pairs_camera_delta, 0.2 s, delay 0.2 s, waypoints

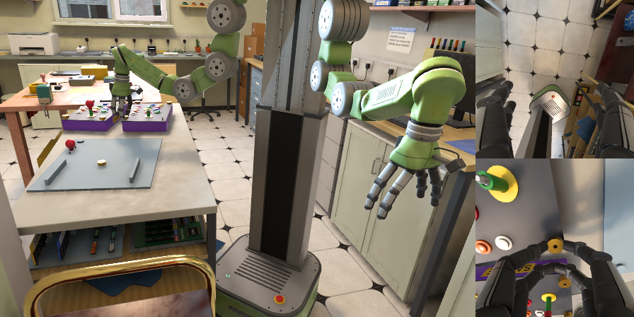R -508 -189 1404, -17 89 41, -11 40 -91, 18, tips 19 -16 145, 18 18 145, -18 4 140, -18 -5 140. L 353 94 687, -3 91 41, -93 12 -35, 126, tips 18 74 147, 18 -74 147, -18 -74 147, -18 74 147. Base. Camera 494, 3 -91 -41

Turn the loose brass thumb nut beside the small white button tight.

R: position x=+8 y=-7 z=+13 rotation rx=-1.7 ry=+51.0 rz=+22.7 grip=-14 thumb thumb_x=+0 thumb_y=+40 thumb_z=-28 index index_x=+0 index_y=-55 index_z=-47 middle middle_x=+0 middle_y=-40 middle_z=-36 ring ring_x=+0 ring_y=+41 ring_z=-36 | L: position x=+0 y=+0 z=+0 rotation rx=+0.0 ry=-0.1 rz=+0.2 | base forward=+0 left=+0 turn_left=+0.0
